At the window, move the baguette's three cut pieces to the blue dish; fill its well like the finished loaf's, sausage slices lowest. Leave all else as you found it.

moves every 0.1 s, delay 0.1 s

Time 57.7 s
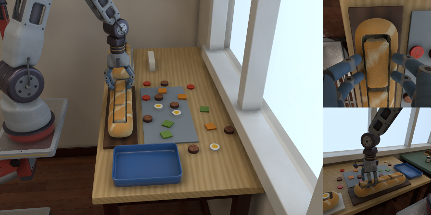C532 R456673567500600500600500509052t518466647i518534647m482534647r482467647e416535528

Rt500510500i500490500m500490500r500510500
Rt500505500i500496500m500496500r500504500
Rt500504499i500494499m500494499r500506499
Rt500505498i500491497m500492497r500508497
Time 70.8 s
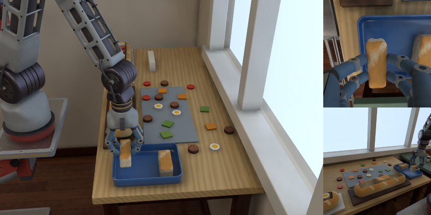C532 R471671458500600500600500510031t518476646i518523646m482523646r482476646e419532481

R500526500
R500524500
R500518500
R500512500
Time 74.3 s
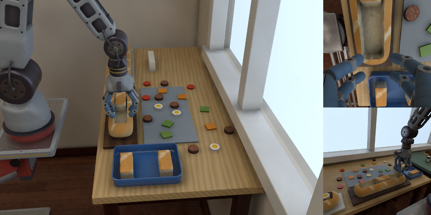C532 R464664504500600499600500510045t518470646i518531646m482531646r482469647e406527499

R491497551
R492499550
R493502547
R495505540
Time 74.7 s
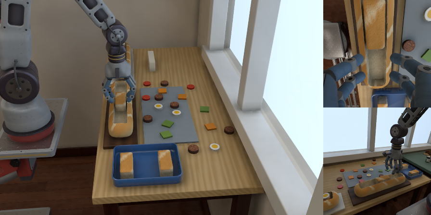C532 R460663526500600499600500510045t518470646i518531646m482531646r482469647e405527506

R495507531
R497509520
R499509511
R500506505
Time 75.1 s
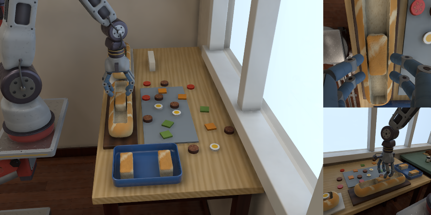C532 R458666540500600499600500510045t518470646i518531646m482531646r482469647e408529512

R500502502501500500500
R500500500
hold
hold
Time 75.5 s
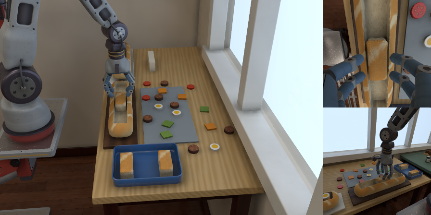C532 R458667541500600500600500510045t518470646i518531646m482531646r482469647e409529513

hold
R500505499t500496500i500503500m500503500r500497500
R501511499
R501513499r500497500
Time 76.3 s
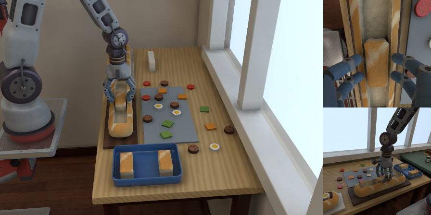C532 R459673541500600500600500510051t518466646i518533646m482533646r482466647e414531515

hold
hold
R500500500500499500500t500503500i500497500m500497500r500503500
Rt500506500i500494500m500494500r500507500
Rt500510500i500490500m500490500r500510500
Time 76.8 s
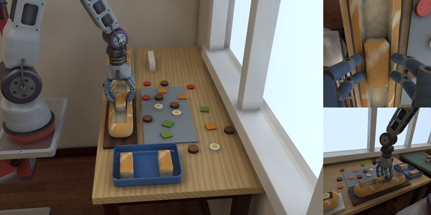C532 R458673541500600500599500510051t518466646i518533646m482533646r482467647e415531515

Rt500511500i500490500m500490500r500510500
Rt500503499i500495499m500496499r500505499
Rt500503499i500493498m500493498r500508498
hold
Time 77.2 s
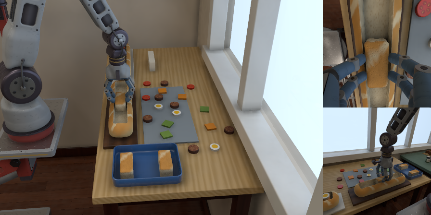C532 R458673541500600500599500511037t518474647i518527647m482527647r482473647e414531515

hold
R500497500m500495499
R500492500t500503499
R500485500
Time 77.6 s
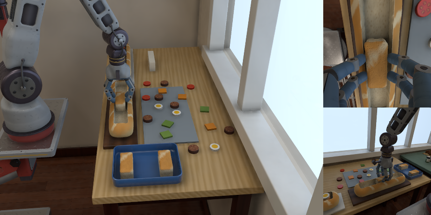C532 R459673541500600500599500511035t518474646i518525646m482525646r482474646e414531515

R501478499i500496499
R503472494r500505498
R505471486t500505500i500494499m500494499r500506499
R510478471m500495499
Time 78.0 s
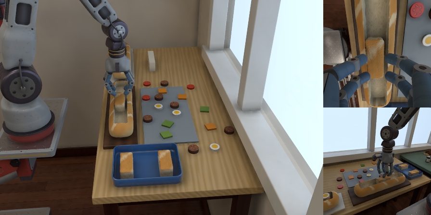C532 R459664540500600500599500511029t518476645i518521645m482522645r482480645e407528511

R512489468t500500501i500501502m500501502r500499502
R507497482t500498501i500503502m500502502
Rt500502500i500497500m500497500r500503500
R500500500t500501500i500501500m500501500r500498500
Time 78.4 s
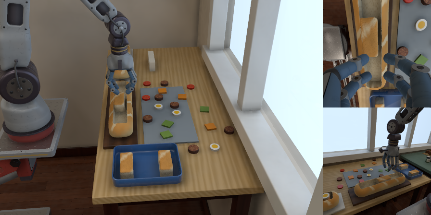C532 R463658530500600500599500510026t518478646i518520646m482520646r482481646e402527505

R500500501500500500500t500497500i500504500m500504500r500495500
R498500506t500492501i500510501m500510501r500490501
R496502511t500490501i500511501m500511501r500489501
R494508517t500490500i500511500m500511500r500489500
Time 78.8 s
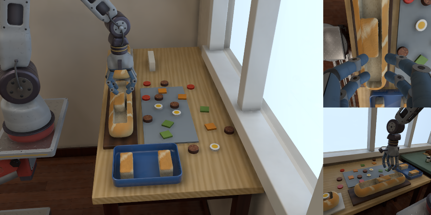C532 R462658531500600500599500510031t518476646i518523646m482523646r482477646e402527505

R493514521i500508500m500508500r500492500
R493517522500501500500
R494516518
R496514511
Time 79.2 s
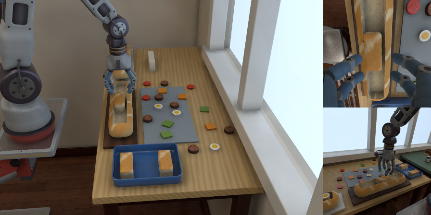C532 R460663539500600500600500510051t518467646i518533646m482533647r482467647e406528510

R498510506
R499505503
hold
hold
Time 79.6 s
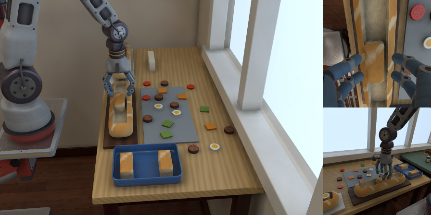C532 R458667542500600500600500510052t518466646i518534646m482534647r482466647e410529513

hold
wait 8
R498505495
R496511492
R497513494
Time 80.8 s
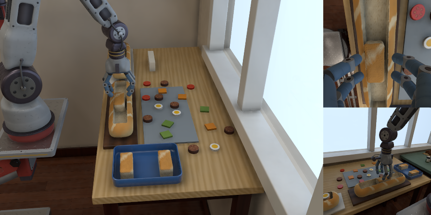C532 R458668541500600500600500510052t518466646i518534646m482534647r482466647e410529513

R499511498
R500508499
R500505500
hold
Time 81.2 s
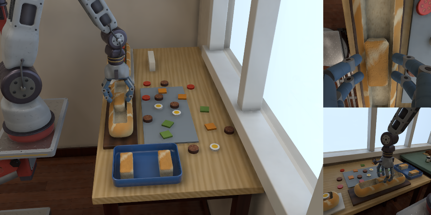C532 R457673540500600500600500510052t518466646i518534646m482534647r482466647e413531515

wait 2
Rt500503500i500497500m500497500r500503500
Rt500507500i500493500m500493500r500507500
Rt500510500i500490500m500490500r500510500
Rt500505500i500496500m500496500r500504500
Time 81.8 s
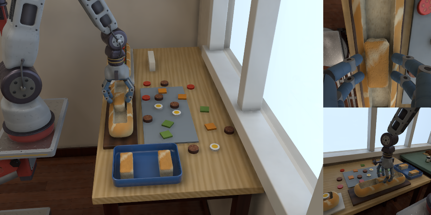C532 R457673540500600500600500510047t518469646i518532647m482532647r482468647e414531515

Rt500504500i500493499m500493499r500506499
Rt500504499i500491498m500491498r500508498
hold
Rt500506498i500491498m500491498r500509498
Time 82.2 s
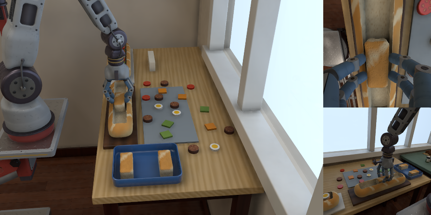C532 R457673540500600500600500510037t518474647i518527647m482527647r482474646e414531515

hold
Rr500508498
R500497500
R500492500
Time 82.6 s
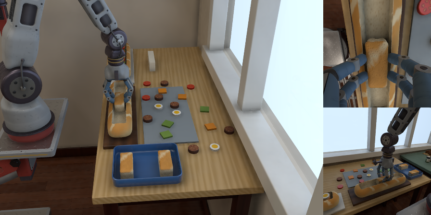C532 R457673540500600500600500510034t518475646i518525646m482525646r482476646e414531515

R500485500
R500479499
R502472494
R505470486
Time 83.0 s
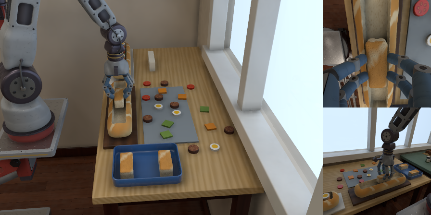C532 R457667540500600500600500510032t518476646i518524646m482524646r482476646e408529512

R511478472
R516488459
R518494453
R518497452
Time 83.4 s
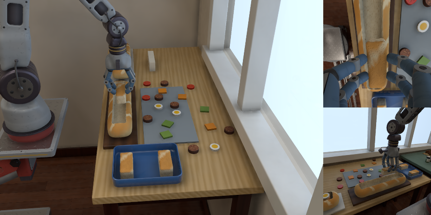C532 R462658528500600501600500510031t518476646i518524646m482524646r482477646e401527504

R518501452
R518502452
R518503452
R518504452
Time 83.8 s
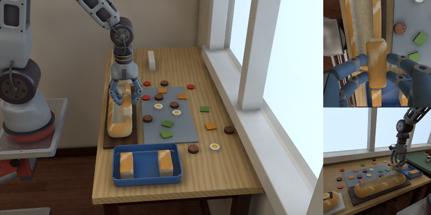C532 R469657508500600501600500510031t518476646i518524646m482524646r482477646e404527500

R518506453
R519506453
R518508453
R517509453
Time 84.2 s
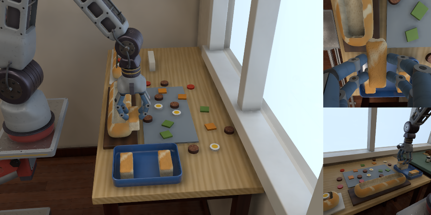C532 R477659487500600501600500510031t518476646i518524646m482524646r482477646e412529494

R517511455
R516512458
R513513466
R510513474
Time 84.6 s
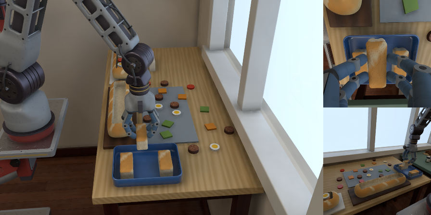C532 R484663468500600501600500510031t518476646i518524646m482524646r482477646e422533486

R506512484
R503510491
R501506497
R501502499499500500500
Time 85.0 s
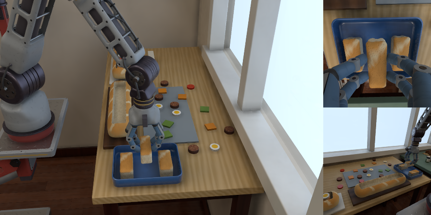C532 R487669460500600501600500510031t518476646i518524646m482524646r482477646e428536481

hold
hold
R499506501
R500514500
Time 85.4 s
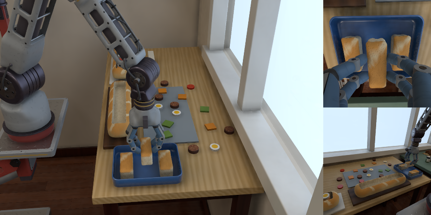C532 R487669459500600500600500510031t518476646i518524646m482524646r482477646e429536481

R500522500
R499526500
R500524500
R500519500
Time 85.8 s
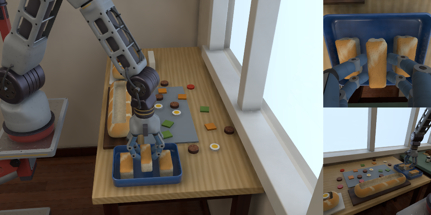C532 R487678460500600500600500510031t518477646i518524646m482524646r482477646e434540479

R500512500
R500506500
hold
R500501500
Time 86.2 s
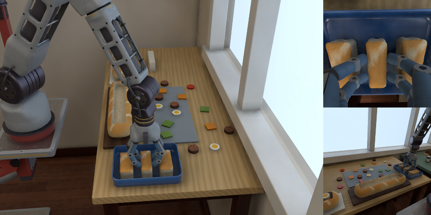C532 R487683459500600500600500510031t518477646i518524646m482524646r482477646e439542477

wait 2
Rt500502500i500496499m500496499r500504499
Rt500501500i500499500m500499500r500501500
Rt500499500i500501500m500501500r500499500
hold
Rt500499500i500501500m500501500r500499500
Rt500499500i500501500m500501500r500499500
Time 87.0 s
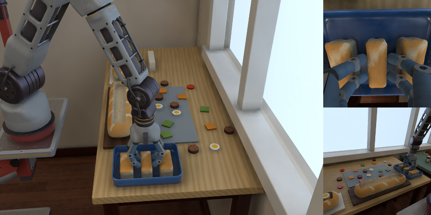C532 R487684459500600500600500510034t518475646i518525646m482525646r482475646e439543477

Rt500497500i500503500m500503500r500497500
Rt500496500i500504500m500504500r500496500
hold
Ri500503500m500503500r500497500
R500499500t500499500
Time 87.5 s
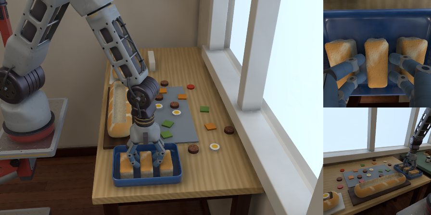C532 R487684459500600500600500510042t518471646i518529646m482529646r482471646e439543477

R500495500t500499500
R500491500500499499500m500501500r500499500
R503485502501496500500t500499500
R506481504503491501500
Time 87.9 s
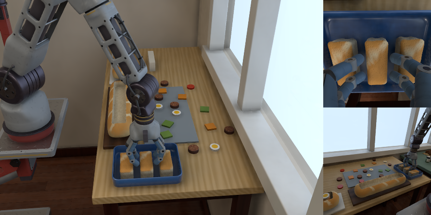C532 R487681460500600500599500511044t518470646i518530646m482530646r482470646e437541478

R513484509507482502500
R521491514510474503500
R526496517511468505500
R528498518512465507500
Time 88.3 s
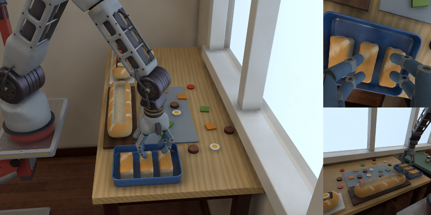C532 R494675465495599511591500541045t518470646i518530646m482531646r482470646e437542478

R530500518511464509500
R531501518510464510500
R531502518509464511500
R532504518507465512500
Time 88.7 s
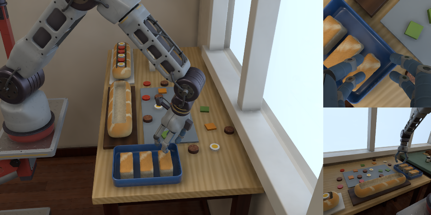C532 R507674472473594518557501582045t518470646i518530646m482531646r482470646e452552479

R532506518505466512500
R530508518503468512500
R525509516502472511500
R520511513501478509500
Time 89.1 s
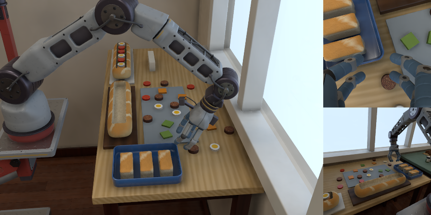C532 R520677480449586505510500599045t518470646i518530646m482531646r482470646e470571485

R514511508500486505500
R508511505499492503500
R503506501499496501500
hold
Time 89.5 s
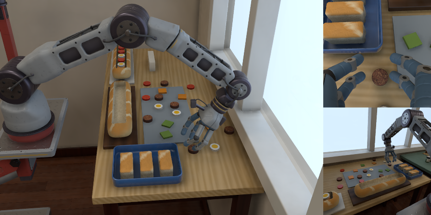C532 R525681483443582494490500600045t518470646i518530646m482531646r482470646e478583491

hold
hold
R500508503t500499500i500501500m500501500r500499500
R501516506
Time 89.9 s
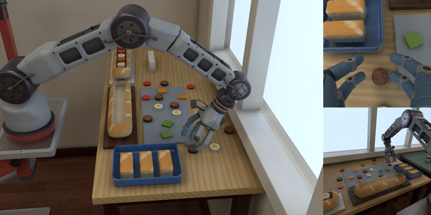C532 R525681482443582494490500600045t518470646i518530646m482531646r482470646e479584492

R501515505
R500509501
R500505499
R500503500
